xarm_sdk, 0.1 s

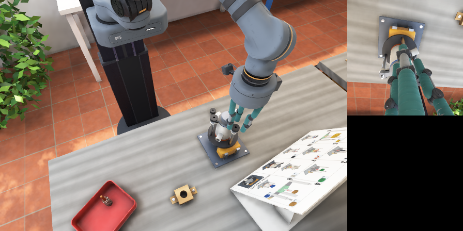R 636 213 1031, 0 -1 -100, 79 -62 1, 32. Base. Camera 894 -88 1581, -55 20 -81, 39 92 -4
arm.set_servo_cartesian([636.3, 212.9, 1030.8, 179.5, 0.3, 52.0])
arm.set_gripper_position(210)
base.move(0.0, 0.0, 0.0)

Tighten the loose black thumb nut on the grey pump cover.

arm.set_servo_cartesian([635.4, 213.3, 1030.8, 179.5, 0.2, 51.9])
